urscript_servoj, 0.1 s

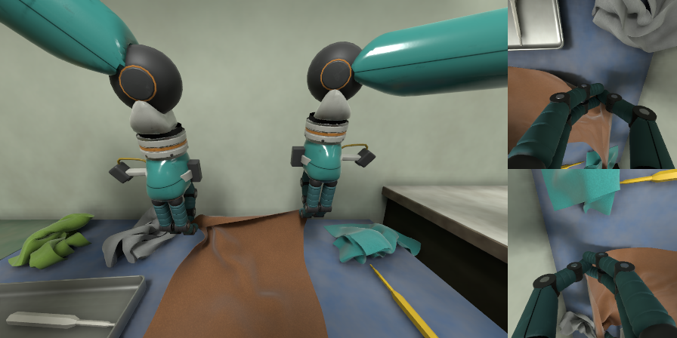R joints 83 46 -72 96 73 -81 -112, 519 -108 928, 24 0 -97, -97 -1 -24, 0, tips 0 -10 143, 12 -5 144, -12 -4 144. L joints 114 47 -118 105 89 -48 -101, 487 120 913, 25 0 -97, 97 -1 25, 0, tips 0 16 143, 12 8 142, -12 5 144. Torso joints 487. Base. Head 0 14. Camera 202 0 1094, 97 0 -25, 0 -100 0
servoj([1.4531, 0.8006, -1.2546, 1.6741, 1.2808, -1.4223, -1.9630]) # right
rq_move(255) # right
set_thumb([0.000, -0.010, 0.143]) # right
set_index([0.012, -0.005, 0.144]) # right
set_middle([-0.012, -0.004, 0.144]) # right
servoj([1.9941, 0.8171, -2.0602, 1.8294, 1.5609, -0.8352, -1.7584]) # left
rq_move(255) # left
set_thumb([0.000, 0.016, 0.143]) # left
set_index([0.012, 0.008, 0.142]) # left
set_middle([-0.012, 0.005, 0.144]) # left
set_torso([0.487])
set_base([0.000, 0.000, 0.0000])
set_head([-0.0006, 0.2486])

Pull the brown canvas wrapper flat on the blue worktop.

servoj([1.4395, 0.7688, -1.2678, 1.5995, 1.2512, -1.3871, -2.0013]) # right
set_thumb([0.000, 0.002, 0.136]) # right
set_index([0.012, -0.016, 0.138]) # right
set_middle([-0.012, -0.013, 0.138]) # right
servoj([1.9610, 0.7894, -2.0639, 1.7616, 1.5558, -0.8164, -1.7882]) # left
set_thumb([0.000, 0.001, 0.136]) # left
set_index([0.012, 0.013, 0.139]) # left
set_middle([-0.012, 0.016, 0.138]) # left
set_head([-0.0006, 0.2502])
